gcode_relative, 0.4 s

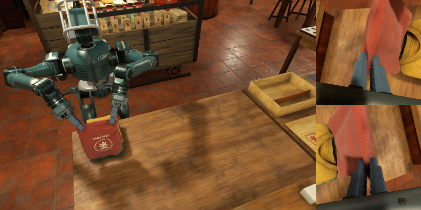R 649 -79 1073, 49 44 -75, 84 -1 54, 7. L 653 48 1070, 49 -44 -75, -84 -1 -54, 7. Base. Camera 1260 67 1691, -70 22 -68, 31 95 -2

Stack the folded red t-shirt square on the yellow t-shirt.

T1 G91 G1 X-29.0 Y0.4 Z-2.8 A0.0 B-1.2 C0.0 S5.3
T2 G91 G1 X-28.9 Y0.6 Z-2.2 A0.0 B-0.8 C0.0 S4.5
